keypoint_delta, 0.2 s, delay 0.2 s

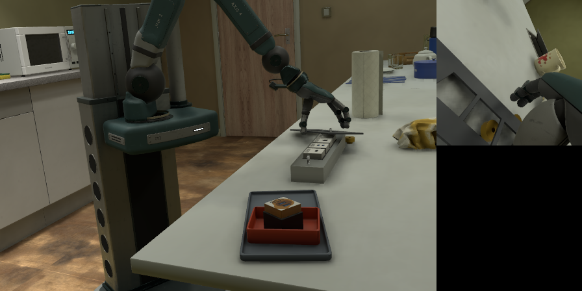R 279 277 1218, 9 97 -22, 98 -5 18, 96, tips 15 -12 122, 21 107 122, 4 109 123. Base. Camera 318, -2 24 97, 100 8 0

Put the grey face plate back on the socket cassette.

R500522501500500499500500499t500495500i500503499m500501500 B500500500
